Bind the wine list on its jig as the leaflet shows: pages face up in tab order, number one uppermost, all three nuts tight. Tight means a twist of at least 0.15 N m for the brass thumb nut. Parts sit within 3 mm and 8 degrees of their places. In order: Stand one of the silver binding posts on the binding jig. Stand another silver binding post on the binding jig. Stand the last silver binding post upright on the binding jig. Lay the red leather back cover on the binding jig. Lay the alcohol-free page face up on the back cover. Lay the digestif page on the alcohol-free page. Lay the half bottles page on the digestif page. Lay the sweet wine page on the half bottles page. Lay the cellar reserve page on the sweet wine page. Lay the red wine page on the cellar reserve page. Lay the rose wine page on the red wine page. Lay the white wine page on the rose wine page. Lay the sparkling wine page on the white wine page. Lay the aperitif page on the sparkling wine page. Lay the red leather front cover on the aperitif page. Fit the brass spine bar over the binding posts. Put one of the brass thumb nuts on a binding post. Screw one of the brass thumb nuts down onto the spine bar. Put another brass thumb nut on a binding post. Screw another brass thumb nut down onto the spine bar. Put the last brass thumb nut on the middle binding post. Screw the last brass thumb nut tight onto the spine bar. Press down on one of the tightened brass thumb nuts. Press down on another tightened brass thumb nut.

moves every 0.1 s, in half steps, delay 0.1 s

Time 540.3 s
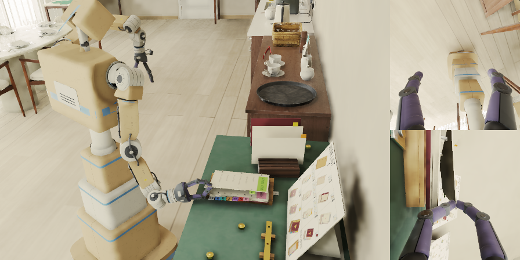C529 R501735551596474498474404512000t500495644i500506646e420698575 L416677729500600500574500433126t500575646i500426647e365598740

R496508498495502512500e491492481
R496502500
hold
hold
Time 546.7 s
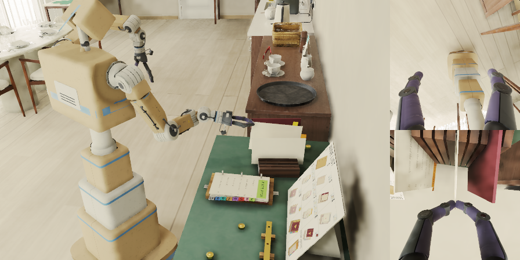C529 R556707638597520489510506599000t500494645i500506645e455694602 L416676729500600500574500433126t500575646i500426647e365598740

R496440496495498458500
R493444488499498452500
R482442475509496461500
R471436456520494478500
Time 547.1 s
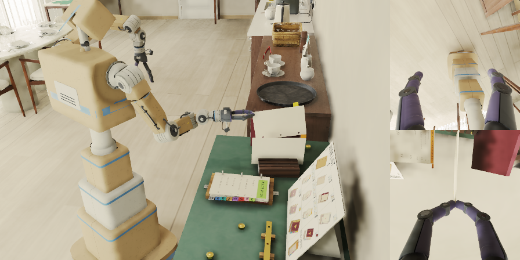C529 R556695636599491490510504599000t500494645i500506645e456694601 L416677729500600500574500433126t500575646i500426647e365598740

R461434437529494488500e479508429
R456432421535494489500e470506422
R454434415539494491500e468500418
R450438413541492491500e454498419
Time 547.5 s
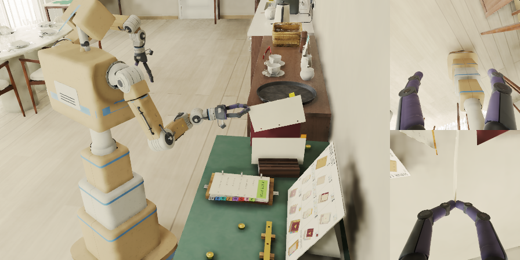C529 R548681622599485492505481598000t500494645i500506645e451696585 L416676729500600500574500433126t500575646i500426647e365598740

R445454410545490489500e446494416
R443474404545490489500e445482408
R441498402545490489500e443470402
R441520406545490491500e437462412
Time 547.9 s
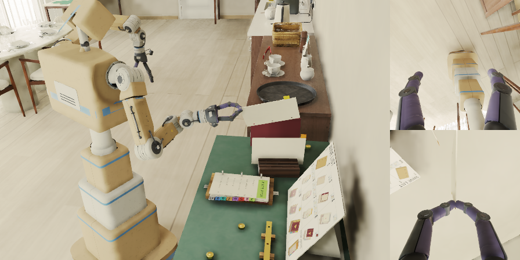C529 R536673603598481494496450587000t500494645i500506645e440694565 L416677729500600500574500433126t500575646i500426647e365598740

R444540414541490491500e437462430
R444556418539492491500e438464446
R446564424538492493500
R448568424540490493500
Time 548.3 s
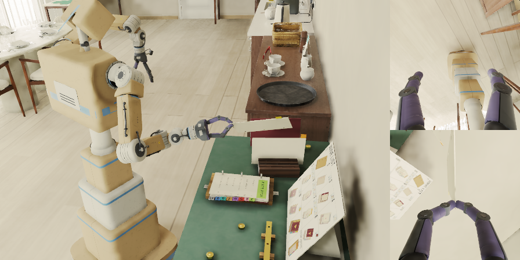C529 R525683585597478495487427568000t500494645i500506646e427685549 L416676729500600500574500433126t500575646i500426647e365598740

R448570426540490493500
R449568428538490493500
R448570426538490493500
R451568427536490495500t500521488i500466477
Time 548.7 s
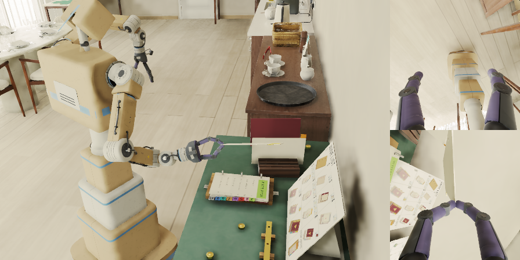C529 R514699569597474497478413544000t500495644i500506646e415681546 L416676729500600500574500433126t500575646i500426647e365598740

R451570429534490496500
R455566435532490496500
R464564448528492496500
R473562462524494496500
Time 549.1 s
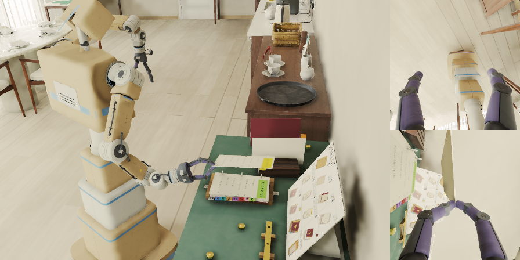C529 R504714555596472498473406520000t500495644i500507646e408685553 L416676729500600500574500433126t500575646i500426647e365598740

R482558477514496499500
R491548489
R496528496502502500500
R498508498502502500500
